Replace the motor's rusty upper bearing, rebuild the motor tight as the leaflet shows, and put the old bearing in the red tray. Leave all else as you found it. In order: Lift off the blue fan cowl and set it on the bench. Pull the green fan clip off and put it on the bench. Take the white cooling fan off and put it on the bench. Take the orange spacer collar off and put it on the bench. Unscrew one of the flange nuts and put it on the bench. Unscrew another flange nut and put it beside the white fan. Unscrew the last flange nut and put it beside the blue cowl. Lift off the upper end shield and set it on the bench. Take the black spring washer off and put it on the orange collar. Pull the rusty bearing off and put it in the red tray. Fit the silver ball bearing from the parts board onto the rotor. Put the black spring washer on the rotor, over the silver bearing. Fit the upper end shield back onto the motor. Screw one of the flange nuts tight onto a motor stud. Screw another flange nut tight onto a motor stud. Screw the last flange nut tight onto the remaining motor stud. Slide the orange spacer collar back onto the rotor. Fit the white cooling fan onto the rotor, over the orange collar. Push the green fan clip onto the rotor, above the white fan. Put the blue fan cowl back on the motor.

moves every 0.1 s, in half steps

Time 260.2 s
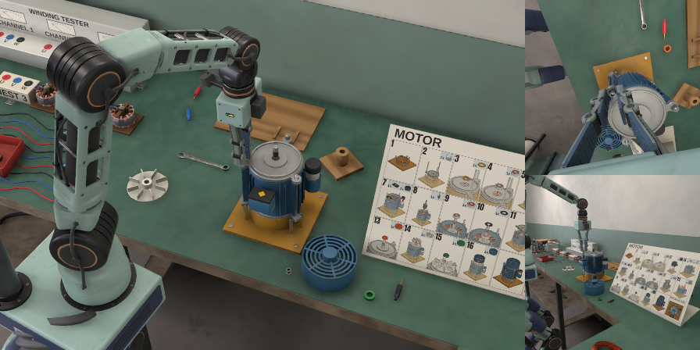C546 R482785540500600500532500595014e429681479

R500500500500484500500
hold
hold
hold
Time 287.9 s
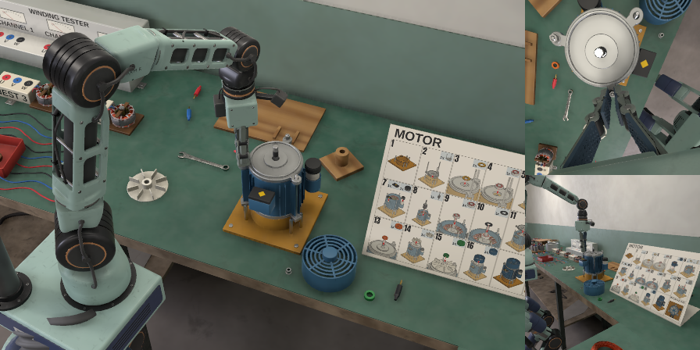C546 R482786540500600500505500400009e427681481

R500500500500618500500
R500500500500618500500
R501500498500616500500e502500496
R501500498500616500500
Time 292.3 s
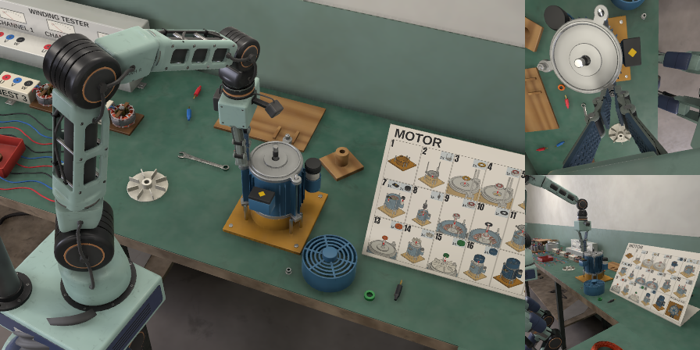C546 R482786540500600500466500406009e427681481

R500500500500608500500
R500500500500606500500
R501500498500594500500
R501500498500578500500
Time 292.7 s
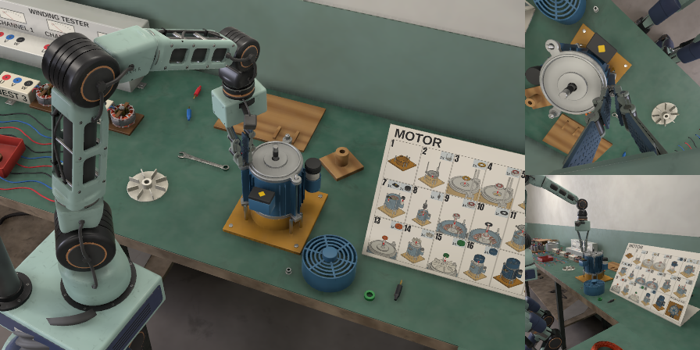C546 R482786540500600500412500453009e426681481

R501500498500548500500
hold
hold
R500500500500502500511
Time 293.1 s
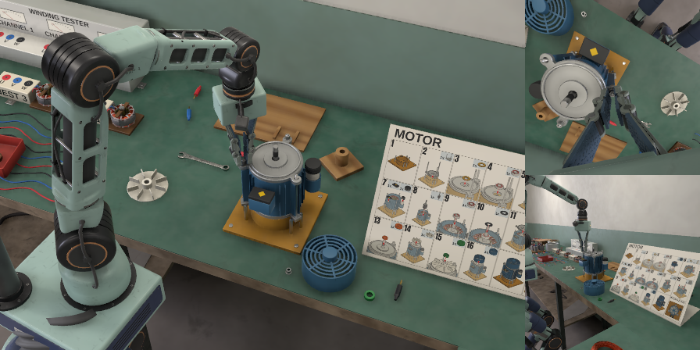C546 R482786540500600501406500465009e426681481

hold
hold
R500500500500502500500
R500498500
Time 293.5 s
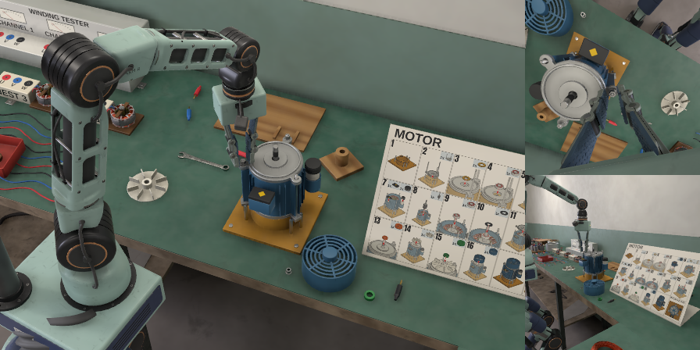C546 R482786540500600501406500466020e426681481

R501486498500500500500
R504472493500494500500
R517472473500472500500
R533482447500448500500
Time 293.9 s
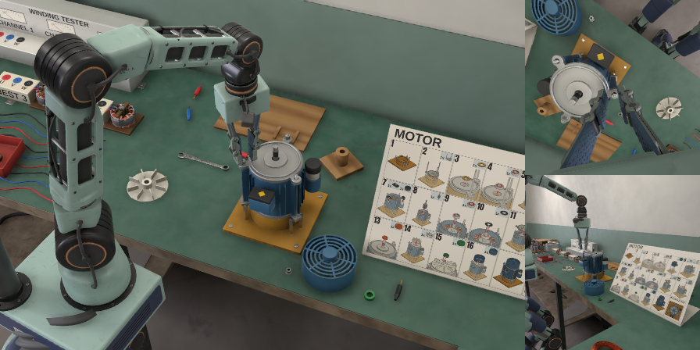C546 R485781535500600501412501453020e424681480

R547496425500426500500
R553508408500410500500
R555526405500404500500
R556544408500408500500
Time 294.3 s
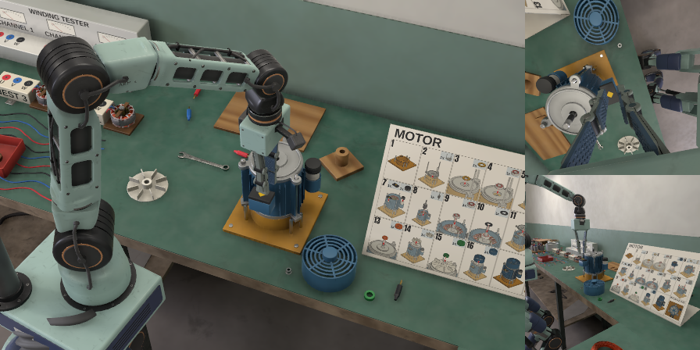C546 R497785516500600501460501409020e424681478

R549564422498420499500
R539582435498432499500
R528596452498450499500e566514483
R522606464498462499500
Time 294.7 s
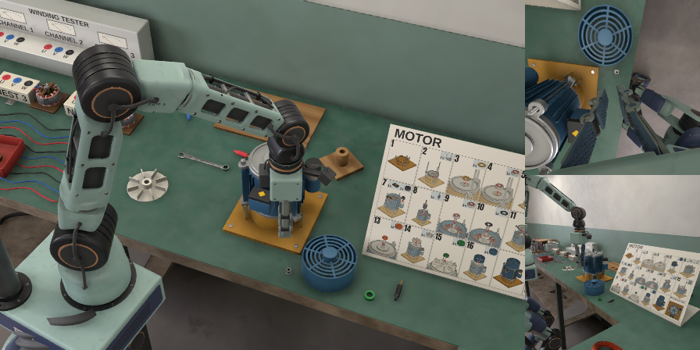C546 R505804503499600501504501400020e437683475

R515608476499474497500
R507602488499486497500
R503580495
R502550501501498498500
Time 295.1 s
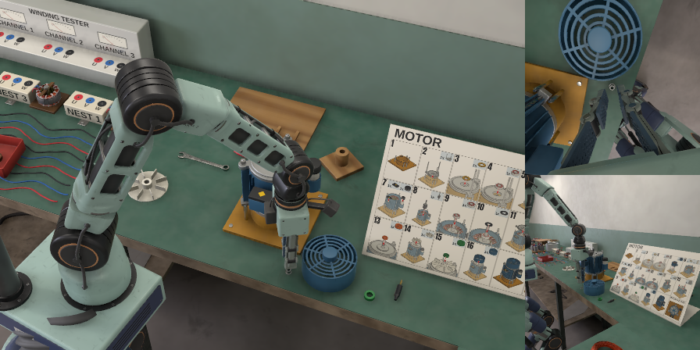C546 R507823500500600501514501401020e452689474

R499524502
hold
hold
hold
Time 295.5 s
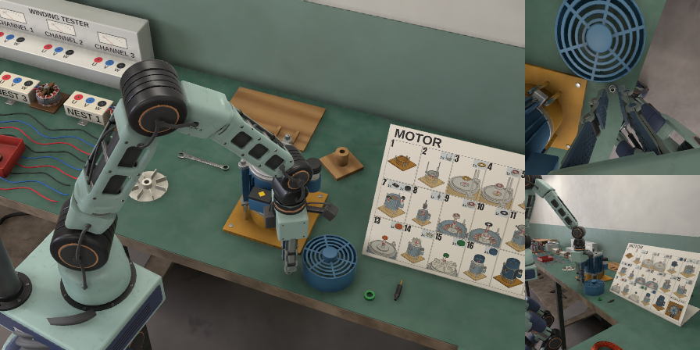C546 R507825500500600501514501401020e454690474

R500514500
R500530500500502500500
R497532501
R500524500
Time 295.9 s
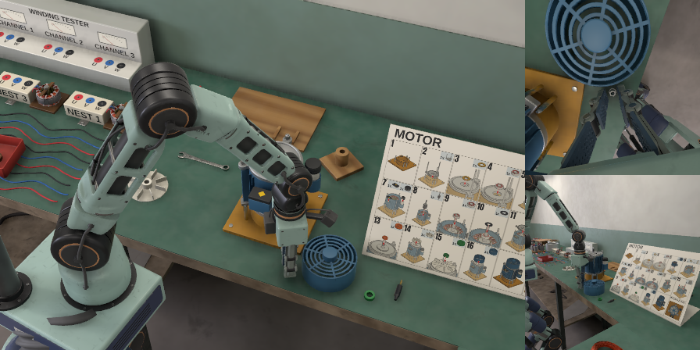C546 R506831500500600501513501401020e457692475

R500512500
R500504500500500500480
hold
R500500500
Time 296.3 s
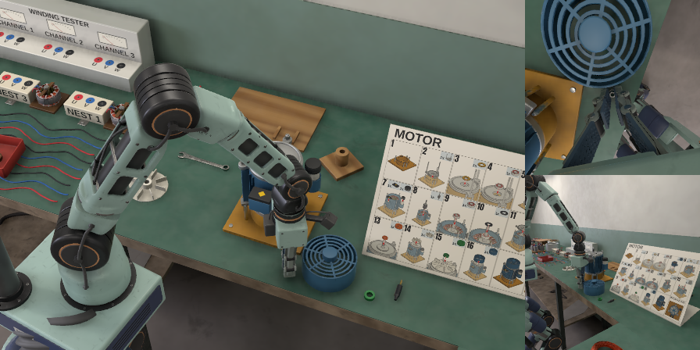C546 R506832500500600501513501401010e458692475

hold
hold
hold
hold
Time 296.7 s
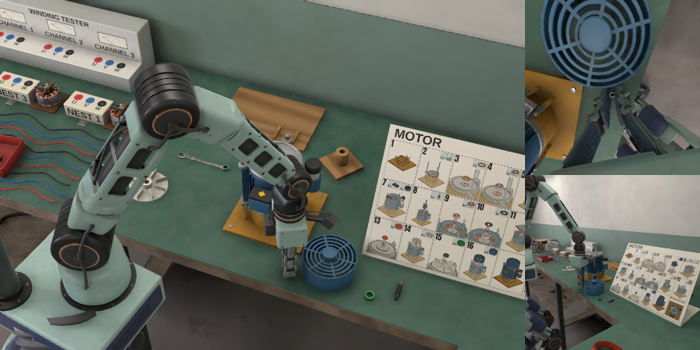C546 R507832500500600501513501401009e458692475

hold
R500480500
R500454500
R501420503500494500500
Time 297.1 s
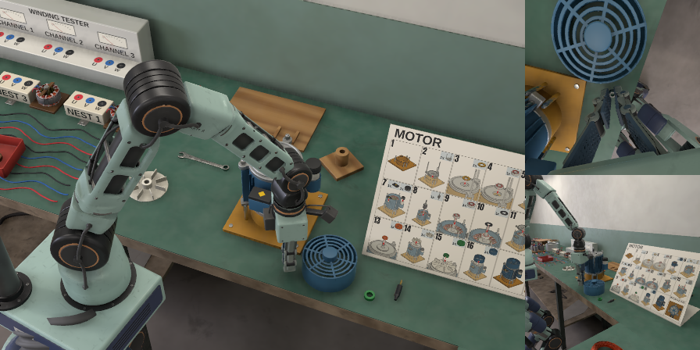C546 R507825500500600501514501401009e455690475

R502392505500488500500
R502378510499476502500
R500380516499462502500
R505384525499440502500
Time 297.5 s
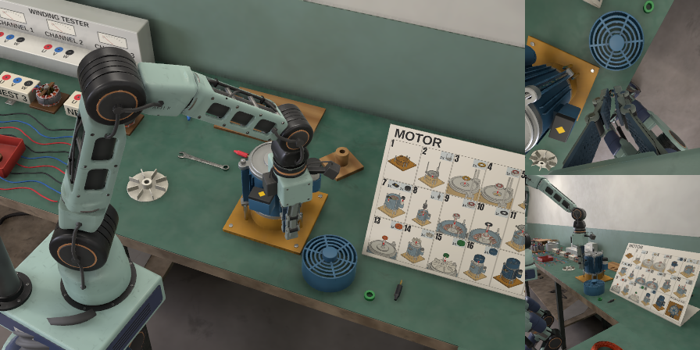C546 R507798503501600501537500407009e438683474

R504388534499418502500
R506408540500404500500
R507430542500396500500
R508450545499394502500e514504496
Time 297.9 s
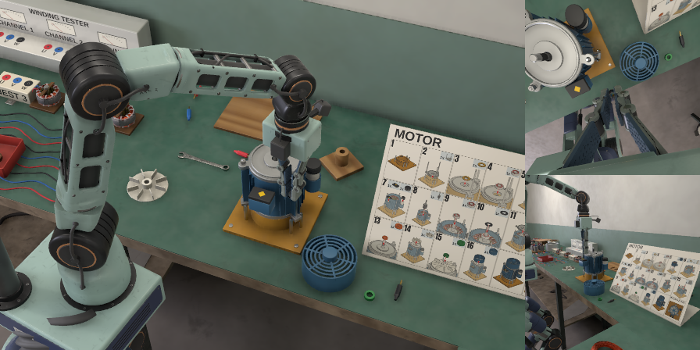C546 R508780512501600500590500455009e432682475

R508464545499394502500
R509476543502392501500
R506484544502392501500
R506492544500392500500
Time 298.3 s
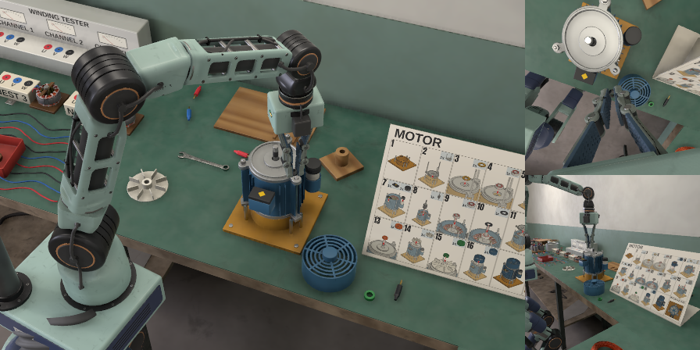C546 R509774522500600500593500536009e437683475

R506500544500398500500
R504512534503422499500
R505520521503448499500e524508493
R502516510500474500500
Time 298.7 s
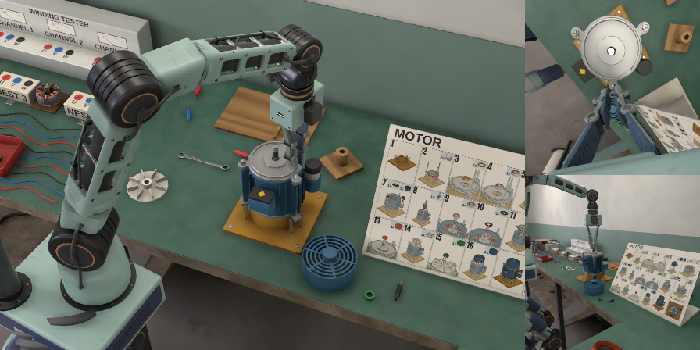C546 R510777528500600500563500578009e444685475

hold
hold
hold
R503512499
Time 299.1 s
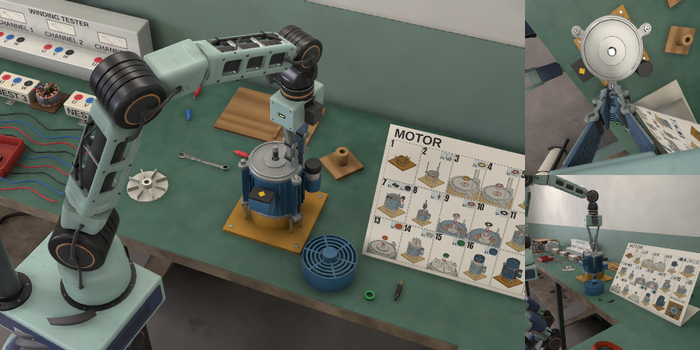C546 R510778528500600500562500578009e444686474

R505526498
R503530499
R500528500
R500524500
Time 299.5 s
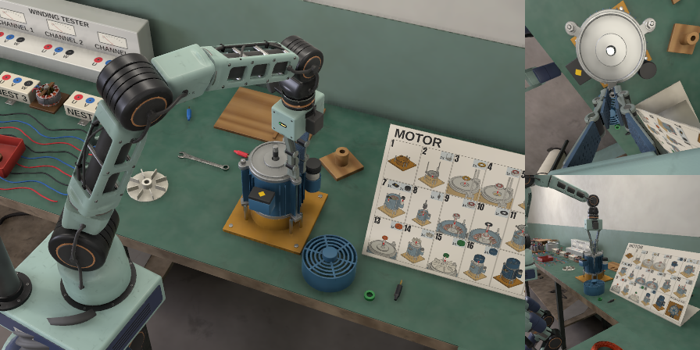C546 R511784528500600500562500578009e447687474

R500518500
hold
R501502498
R501502498500500500500
hold
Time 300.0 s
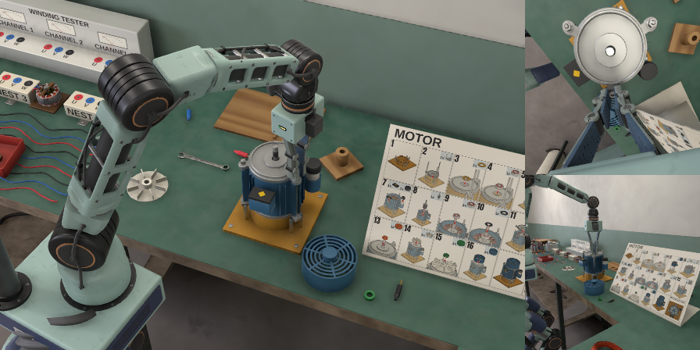C546 R511785528500600500562500578009e447687474

R501502498500506500500
R501502498500534500500
R501502498500566500500
R501502498500590500500
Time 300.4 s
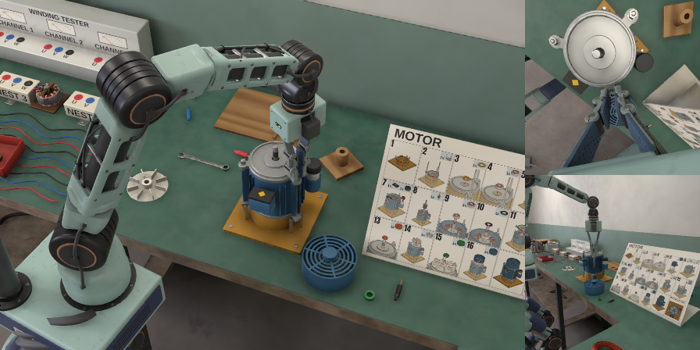C546 R511785528500600501585500553009e447686476

R501502498500608500500
R500502500500616500500
R500502500499614502500
R500502500499616502500
